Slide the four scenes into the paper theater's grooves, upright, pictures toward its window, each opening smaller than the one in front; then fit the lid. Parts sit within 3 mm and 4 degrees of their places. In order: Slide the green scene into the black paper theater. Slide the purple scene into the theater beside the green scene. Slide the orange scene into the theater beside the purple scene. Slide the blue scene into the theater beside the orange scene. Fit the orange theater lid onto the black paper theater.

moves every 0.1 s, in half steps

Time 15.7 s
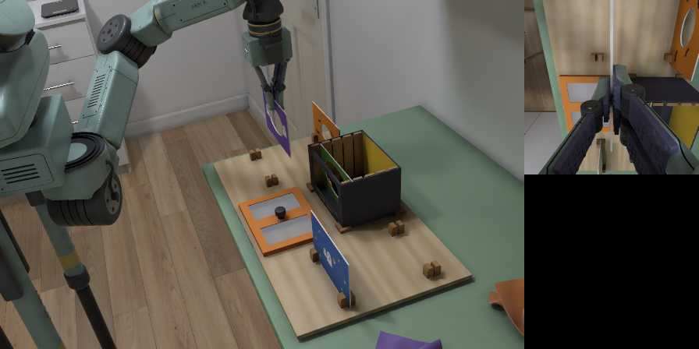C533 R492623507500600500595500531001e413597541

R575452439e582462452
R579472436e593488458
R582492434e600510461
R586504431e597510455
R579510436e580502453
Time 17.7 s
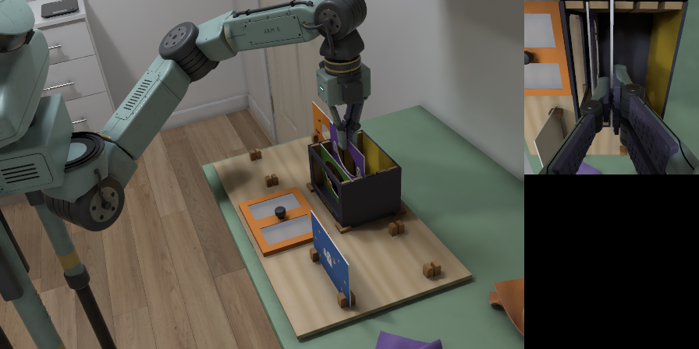C533 R523638481500600500595500531001e449601526

R500566500e498530521
R500548500e497522515
R498534500
R500516500
hold
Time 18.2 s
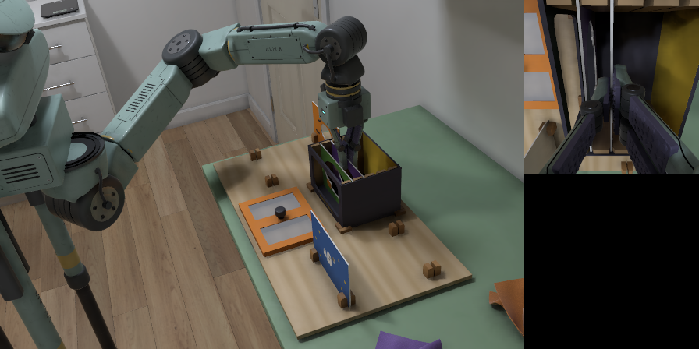C533 R523648481500600500595500531001e449606529

hold
R500500500500500500510
R500500500500500500505
hold
hold
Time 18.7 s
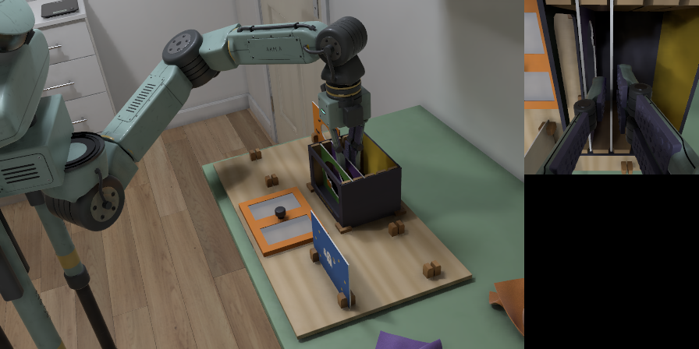C533 R523648481500600500595500531011e449606529

R500488500
R500466500
R497450517
R493450546e478480505
R491466575e465490520
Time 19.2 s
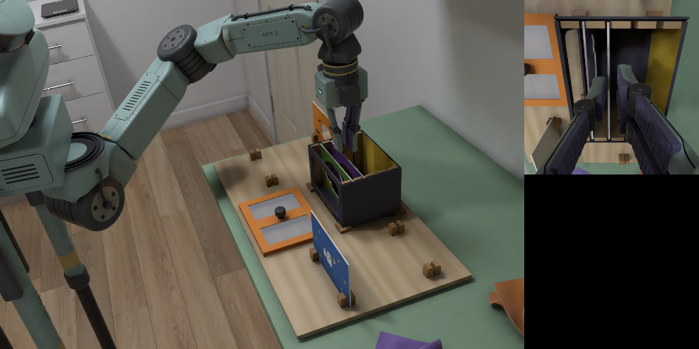C533 R522638488500600500595500531011e447603529

R488490590e463504528
R488506599e462512533
R488508601e464514532
R488506599e465512528
R488508597e468512525
